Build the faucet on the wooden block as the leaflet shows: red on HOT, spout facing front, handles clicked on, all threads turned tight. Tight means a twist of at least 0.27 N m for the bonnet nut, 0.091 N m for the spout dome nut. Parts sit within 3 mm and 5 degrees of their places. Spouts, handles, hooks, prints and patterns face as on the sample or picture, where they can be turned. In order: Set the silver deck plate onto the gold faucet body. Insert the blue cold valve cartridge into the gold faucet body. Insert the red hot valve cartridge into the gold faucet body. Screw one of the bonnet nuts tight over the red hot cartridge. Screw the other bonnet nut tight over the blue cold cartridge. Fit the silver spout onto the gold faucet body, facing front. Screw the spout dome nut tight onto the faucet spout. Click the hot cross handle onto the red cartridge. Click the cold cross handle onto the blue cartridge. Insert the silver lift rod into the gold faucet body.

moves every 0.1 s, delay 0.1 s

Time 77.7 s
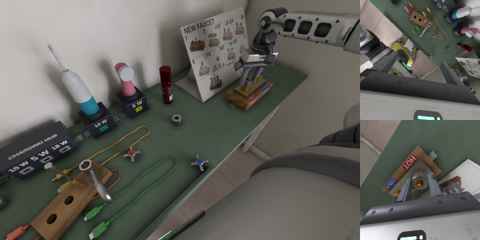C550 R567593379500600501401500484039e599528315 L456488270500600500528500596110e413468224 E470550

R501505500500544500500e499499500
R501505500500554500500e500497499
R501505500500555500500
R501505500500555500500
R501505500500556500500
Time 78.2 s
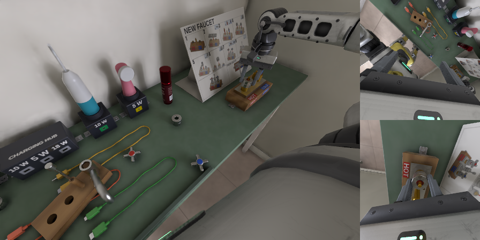C550 R567593379500600500420500560039e599528315 L456488270500600500528500596110e413468224 E470550

R501505500500556500500
R501505500500555500500
R501505500500555500500
R501505500500556500500
R501505500500556500500e498498500
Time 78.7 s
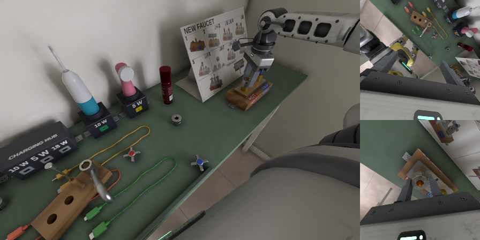C550 R567593379500600500508500600039e599528315 L456488270500600500528500596110e413468224 E470550

R501505500500555500500
R501505500500555500500
R501505500500555500500
R501505500500555500500
R501505500500555500500
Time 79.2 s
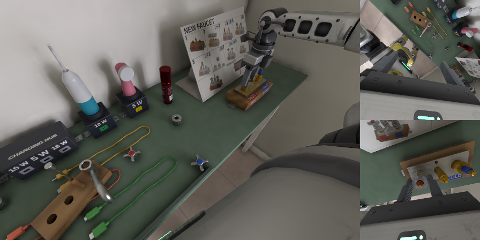C550 R567593379500600501593500538039e599528315 L456488270500600500528500596110e413468224 E470550

R501505500500556500500
R501505500499556500500e499499500
R501505500499555500500e499497500
R501505500500555500500
R501505500500555500500
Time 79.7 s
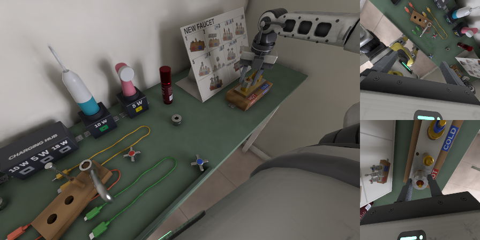C550 R567594379500600501587500450039e599527315 L456488270500600500528500596110e413468224 E470550

R501505500499555500500
R501505500499556500500
R501505500500556500500
R501505500500555500500
R501505500499555500500
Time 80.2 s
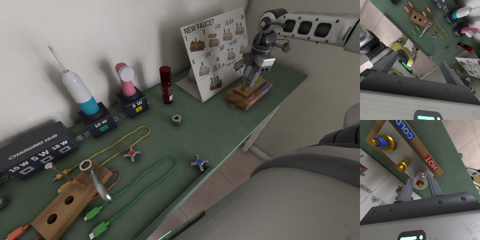C550 R567594379500600501504501400039e599528315 L456488270500600500528500596110e413468224 E470550

R501505500499555500500e498498500
R500505500500552500500e499497501
R500505500499533500500
R501505500499513500500
hold
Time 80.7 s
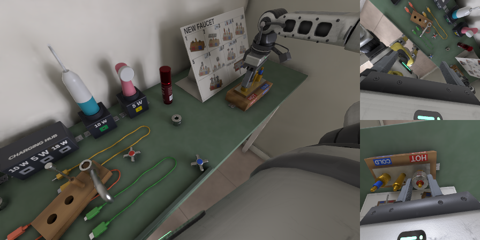C550 R567594379500600501432501427039e599527315 L456488270500600500528500596110e413468224 E470550

hold
R500505500499477500510
R500504500499454500500
R500502500500444500500
R500498500500444500500
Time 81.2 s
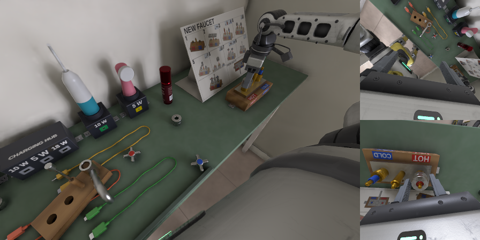C550 R567595379500600500478500403049e599528315 L456488270500600500528500596110e413468223 E470550

R500498500500444500500
R500499500500443500500
R500499500500443500500
R500498500500444500500e499497500
R500499500500444500500
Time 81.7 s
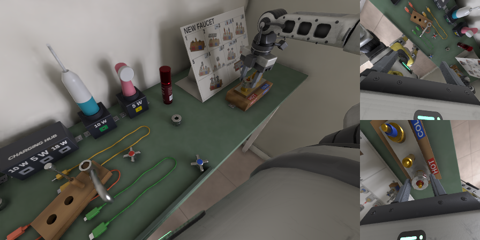C550 R567594379501600500565500424049e599528315 L456488270500600500528500596110e413468223 E470550

R499499500500443501500
R500501500499443500500
R500500500500444500500
R500500500500444500500
R500500500500443500500
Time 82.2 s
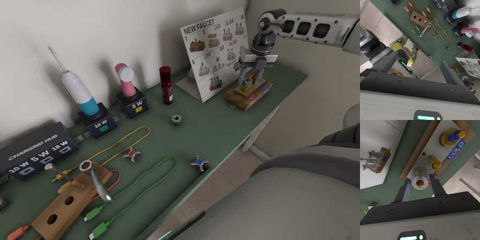C550 R567594379500600500598500518049e599528315 L456489270500600500528500596110e413468223 E470550

R500500500500443500500
R500500500500444501500e499498499
R500500500500444501500
R500500500500451500500
R500501500500489500500
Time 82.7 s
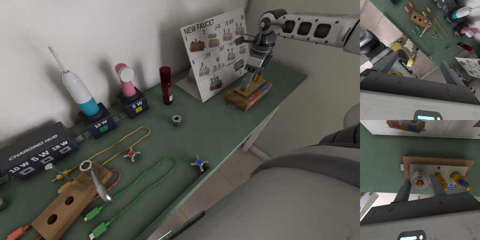C550 R567594379500600500528499596049e599528315 L456489270500600500528500596110e413468223 E470550

R500500500500531500460
R500500500500553500460
R500500500500557500460
R500500500500557500490e499497500 Le500501500
R500500499500557500490
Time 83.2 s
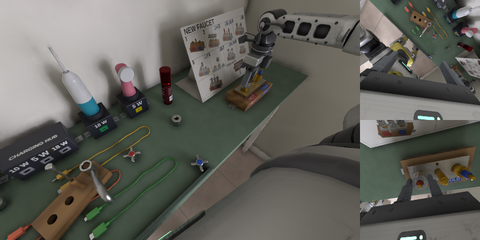C550 R567594379500600501584500554039e599528315 L456489270500600500528500596110e413468223 E470550

R500500499500557500490
R500500499500556500500
R500500499500556500500
R500500499500557500500
R500500499500557500500
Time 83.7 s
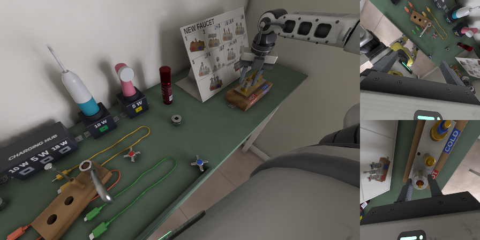C550 R567594379500600501589500455039e599528314 L456489270500600500528500596110e413468223 E470550

R500500499500557500500e498498501
R500500499500557500500
R499500500500557500500
R499500500499556500500
R499500500500556500500
